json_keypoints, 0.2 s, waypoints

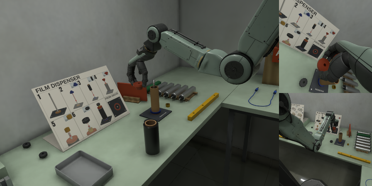R 511 445 214, 0 0 -100, 77 64 -1, 49, tips 19 22 148, 31 90 150, 9 91 150, -13 51 68. Camera -444 449 538, 93 0 -37, -3 -100 -8
{"arm": {"points": [511.3, 445.4, 334.2, 484.5, 422.8, 214.4, 537.1, 466.9, 214.0], "thumb": [19.0, 22.4, 148.4], "index": [31.4, 89.7, 149.7], "middle": [8.6, 90.7, 149.6], "ring": [-13.4, 50.7, 67.8]}}

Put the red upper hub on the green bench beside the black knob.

{"arm": {"points": [492.3, 467.9, 294.0, 471.7, 450.8, 174.0, 513.7, 484.9, 174.1], "thumb": [21.6, 54.5, 140.3], "index": [29.5, 74.4, 146.7], "middle": [8.0, 73.9, 144.6], "ring": [-13.4, 50.8, 67.7]}}
